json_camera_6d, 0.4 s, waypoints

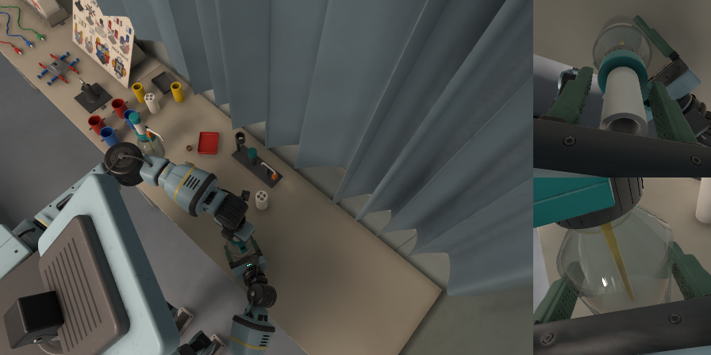R -96 231 1237, -39 -64 66, 91 -37 18, 82. L -93 179 1120, 0 43 90, 82 52 -24, 57. Base. Camera 1282, 1 -42 -91
{"right": {"position": [-0.096, 0.231, 1.237], "rotation": [-0.130, -0.674, -0.727, 0.910, -0.372, 0.182], "gripper": 0.082}, "left": {"position": [-0.093, 0.179, 1.120], "rotation": [0.572, -0.738, 0.357, 0.820, 0.517, -0.245], "gripper": 0.057}, "base": [0.000, 0.000, 0.000]}

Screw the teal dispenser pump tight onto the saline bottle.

{"right": {"position": [-0.096, 0.231, 1.239], "rotation": [-0.134, -0.677, -0.724, 0.913, -0.369, 0.176], "gripper": 0.072}, "left": {"position": [-0.093, 0.179, 1.120], "rotation": [-0.318, -0.859, 0.401, 0.948, -0.286, 0.139], "gripper": 0.057}, "base": [0.000, -0.001, 0.001]}
